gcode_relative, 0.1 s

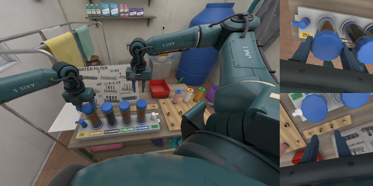R 414 -257 243, 0 0 -100, 57 82 0, 34. L 487 0 189, 0 0 -100, -53 -85 0, 57. Base. Head -35 42. Camera 97 -47 561, 61 -42 -67, -57 -82 0

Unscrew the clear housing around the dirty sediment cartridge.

T2 G91 G1 X0.0 Y0.0 Z0.0 A0.0 B0.0 C11.4 S47.5
